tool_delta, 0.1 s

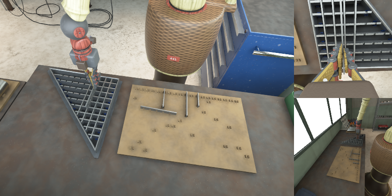R -209 622 499, 1 100 0, -99 1 16, 3. Camera 714, 3 83 56, 100 -4 0

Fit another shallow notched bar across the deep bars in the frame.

R496542501499500500497
